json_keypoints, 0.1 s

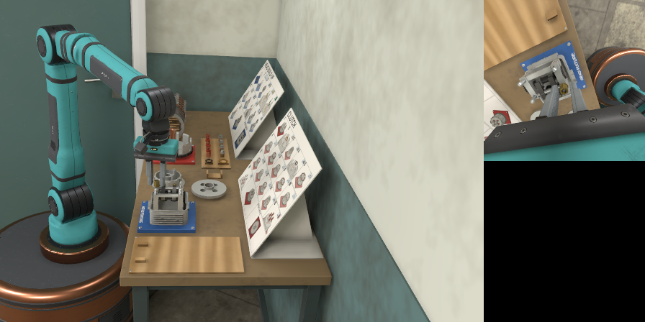R 346 -494 118, 0 0 -100, -95 30 0, 22. Camera 265 -1710 776, 23 87 -44, 97 -22 7
{"arm": {"points": [346.6, -494.1, 237.5, 366.3, -500.1, 117.4, 326.2, -487.4, 117.6]}}

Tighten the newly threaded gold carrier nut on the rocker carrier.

{"arm": {"points": [347.0, -493.9, 238.2, 356.1, -496.4, 118.2, 337.0, -490.4, 118.3]}}
